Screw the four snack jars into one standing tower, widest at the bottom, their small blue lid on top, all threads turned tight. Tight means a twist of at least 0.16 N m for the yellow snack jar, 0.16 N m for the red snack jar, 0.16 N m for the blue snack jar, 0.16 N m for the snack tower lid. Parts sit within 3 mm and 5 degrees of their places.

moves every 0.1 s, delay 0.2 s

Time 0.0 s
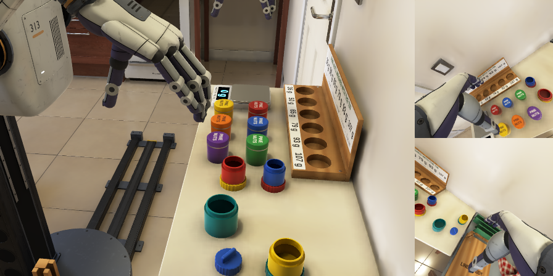C532 R483554363500600500599500488096t515488623i521606624m504606625r487607622l472604602e405560336 L518556472500600500401500512096t515512623i521394624m504394625r487393622l472396602e478536552

hold
B500495503
B500483511
B500467521
B499453530
B498445534
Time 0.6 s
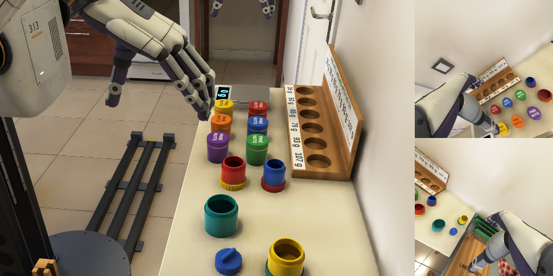C532 R485553362500600499600500490096t515488623i521606624m504606625r487607622l472604602e406560333 L518556472500600499400500510096t515512623i521394624m504394625r487393622l472396602e476536551

B497445535
B496450532
B496461525
B497477515
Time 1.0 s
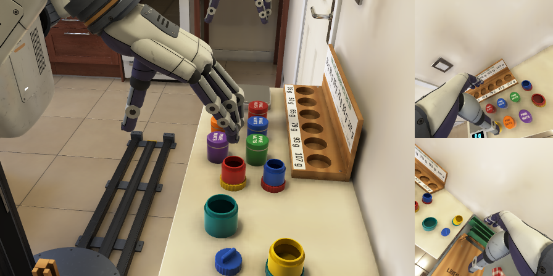C532 R492554349500600500600500500096t515488623i521606624m504606625r487607622l472604602e417560316 L514556462500600500400500500096t515512623i521394624m504394625r487393622l472396602e466536539

hold
hold
hold
hold
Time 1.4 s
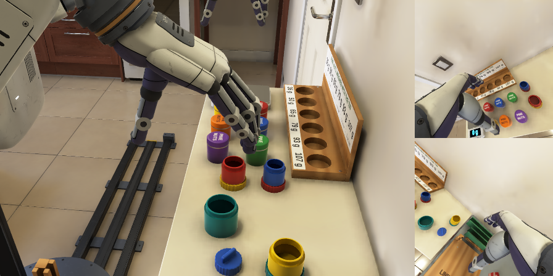C532 R495554345500600500600500504096t515488623i521606624m504606625r487607622l472604602e422560306 L513556458500600500400500496096t515512623i521394624m504394625r487393622l472396602e460536532

hold
hold
hold
hold
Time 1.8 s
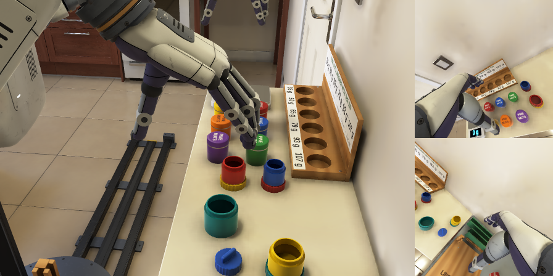C532 R495554346500600500600500504096t515488623i521606624m504606625r487607622l472604602e422560307 L513556459500600500400500496096t515512623i521394624m504394625r487393622l472396602e460536533

hold
hold
Ri501500500m501500500r500484501l500495502
Ri502500500r500456492l502471507
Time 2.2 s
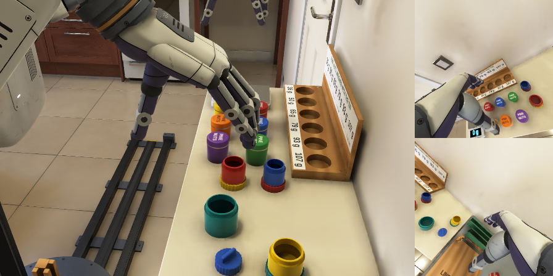C532 R495554346500600500600500504096t515488623i521606624m504606625r487607622l472604602e422560307 L513556460500600500400500496096t515512623i521394624m504394625r487393622l472396602e460536532

Rm502500500r502438465l506442491
Ri502500500r503451448l507441464
Rr503477457l505466455
Rr501496479l501493467
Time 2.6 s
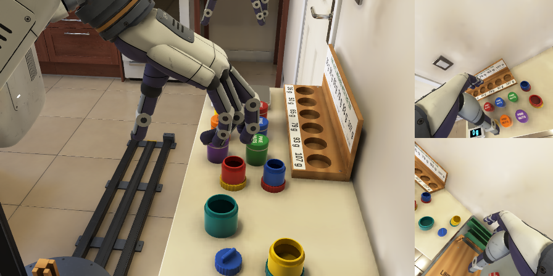C532 R495554346500600500600500504096t515488623i523605624m505606625r488562612l474573608e422560307 L513556459500600500400500496096t515512623i521394624m504394625r487393622l472396602e460536532

Rl500501486
Rr500501496l500500494
hold
Rr500500498 Li501500500m501500500r500516501l500505502
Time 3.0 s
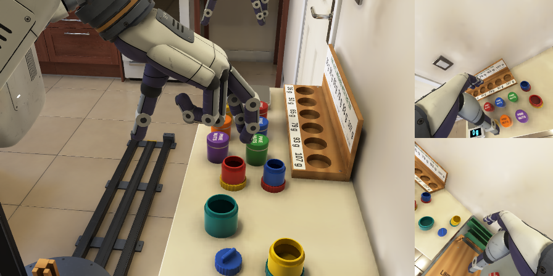C532 R495554346500600500600500504096t515488623i524605624m506606625r490539570l479539562e422560307 L513556459500600500400500496096t515512623i521394624m504394625r487393622l472396602e460536532

Rr500500499 Li502500500r500544493l502529507
Lm502500500r502563465l506558491
Li502500500r503549448l507559464
Lr502521456l505534455
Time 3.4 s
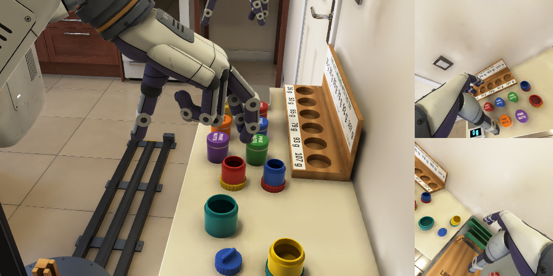C532 R495554346500600500600500504096t515488623i524605624m506606625r490540567l478539559e422560307 L513556459500600500400500496096t515512623i522395624m505394625r487412622l472405606e460536532

Lr501504480l501507468
Ll500499486
Rt500503501i500496501m500496500 Lt500497501i500504501m500504500r500500496l500500494
R503504501t500505501i500492501m500495500 L499504497498499500500t500494502i500506502m500503501
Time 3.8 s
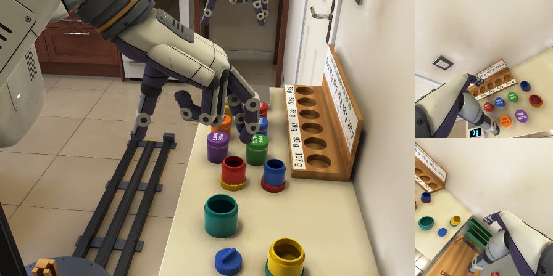C532 R495554346500600500600500504096t515488623i524605624m506606625r490540566l478539559e422560307 L513556459500600500400500496096t515512623i524395624m506394625r490460570l478461564e460536532

R506510503m500495500 L498508493496499500500t500498501i500503501m500502500
R513521508t500506501i500496500m500495500 L497517485492497500500t500493502i500505501m500504500r500500498
R520532511t500503501i499500500m500499500 L496526478488496499500t500499500i500499499m500501499r500500499
R527542515t500511502i500495501m500495500r500500498l501500499 L493536470483494498500t500493501i500501500m500502500r500500499
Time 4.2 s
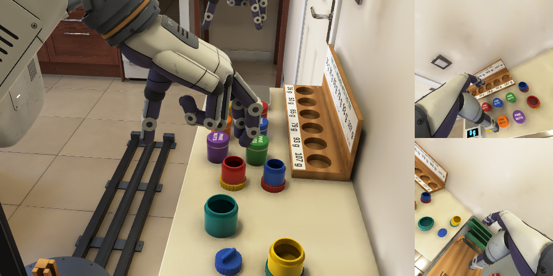C532 R497556347500600500600500504092t515493624i524597625m506601625r490540566l478539559e422561307 L512558457500600496400500495095t515509624i524399626m506397626r490460567l478461560e461537533

R532549517500499500500t500502500i500499500m500499500r500500499l501500500 L492543465479493498500t500502499i500497499m500499500
R534553519t500510501i500494501m500494500r500500498l500500499 L491547461477493497500
R534553519t500496499i500502500m500499500r500500501l500500501 L491548460477493497500e507539497
R534553518 L490548460477493496500
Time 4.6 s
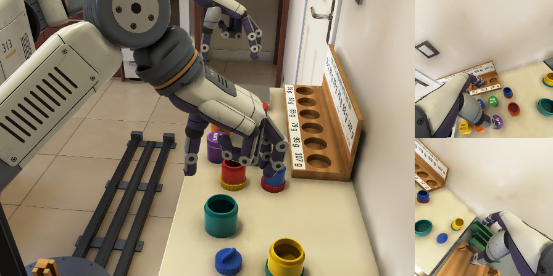C532 R506570352500600500600500504081t515500626i524595626m506597625r490540565l479539559e425565308 L510570447503597477401500488089t515503625i524400626m506399625r490460566l478461560e464547533

R534554519i500504499m500502500 L489549459477492496500
R533554519 L489549459477492495500
R533552519500499499500 L489548459478492494500
R530549516 L490549460478492493500e498557477
